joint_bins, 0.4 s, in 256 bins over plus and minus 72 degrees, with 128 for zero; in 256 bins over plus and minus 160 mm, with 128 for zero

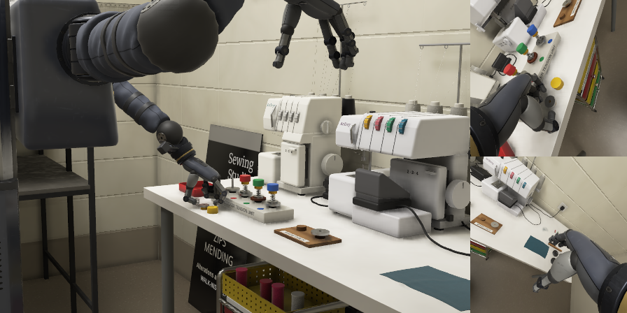R joints 92 91 -52 129 92 -92 39, 380 -362 1138, 0 0 -100, 100 0 0, 96, tips 15 -12 123, 21 106 124, 4 106 125, -13 107 122, -28 104 102. L joints 81 69 -121 110 52 -19 26, 452 277 747, 0 0 -100, -79 62 0, 29, tips 16 -16 107, 16 -78 107, 6 -43 74, -10 -40 66, -22 -39 59. Torso joints 657. Base. Camera -169 -1252 1134, 42 90 -15, 91 -42 1

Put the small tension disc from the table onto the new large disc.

128 128 128 128 128 128 128 255 128 128 128 128 128 128 128 128 128 128 128 128 128 128 128 125 127 129 127 126 129 130 77 128 128 128 128 128 128 128 128 128 128 128 128 128 128 128 128 128 128 128
